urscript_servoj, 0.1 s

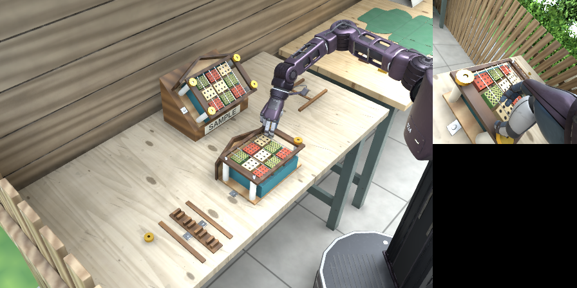R joints 93 60 -106 99 106 -43 -28, 500 -187 119, -1 0 -100, 51 86 -1, 34, tips 9 17 103, 20 63 105, 5 63 105, -9 34 55, -18 33 49. Torso joints 666. Base. Camera 718 924 1076, -1 -74 -67, -100 2 0
servoj([1.6233, 1.0419, -1.8525, 1.7356, 1.8576, -0.7477, -0.4964])
rq_move(148)
set_thumb([0.009, 0.017, 0.103])
set_index([0.020, 0.063, 0.105])
set_middle([0.005, 0.063, 0.105])
set_ring([-0.009, 0.034, 0.055])
set_little([-0.018, 0.033, 0.049])
set_torso([0.666])
set_base([0.000, 0.000, 0.0000])

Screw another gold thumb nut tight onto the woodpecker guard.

servoj([1.6063, 0.9930, -1.8354, 1.6709, 1.8800, -0.7514, -0.5260])
rq_move(116)
set_thumb([-0.007, 0.006, 0.100])
